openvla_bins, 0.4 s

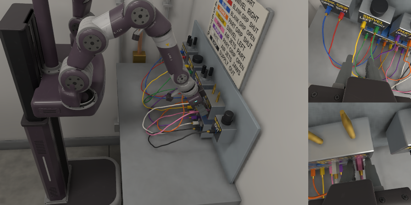R 200 30 1083, 50 60 63, 15 65 -74, 24. L 41 -254 1214, 39 57 72, 33 65 -69, 30. Base. Camera 888, 9 -75 -65

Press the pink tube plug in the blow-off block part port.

128 128 128 128 128 128 0 128 128 128 128 128 128 82 128 128 128
